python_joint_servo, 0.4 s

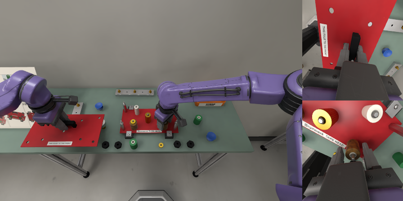R joints 105 27 63 107 -59 -80 52, 443 -62 66, 0 0 -100, 71 -70 0, 48. L joints 139 85 43 127 59 108 -84, 391 340 152, 0 0 -100, 100 1 0, 20. Torso joints 788. Base. Head 0 52. Camera 126 1 637, 62 0 -78, 0 -100 0
right.servo_j([1.832, 0.473, 1.102, 1.864, -1.036, -1.392, 0.913])
right.gripper.move(0.048)
left.servo_j([2.428, 1.480, 0.748, 2.216, 1.036, 1.891, -1.466])
left.gripper.move(0.020)
torso.move(0.788)
base.move(0.000, 0.000, 0.000)
head.move(0.000, 0.901)

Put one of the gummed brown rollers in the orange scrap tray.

right.servo_j([1.830, 0.472, 1.099, 1.866, -1.043, -1.387, 0.916])
right.gripper.move(0.008)
left.servo_j([2.431, 1.479, 0.750, 2.217, 1.038, 1.897, -1.468])
left.gripper.move(0.000)
head.move(-0.003, 0.900)
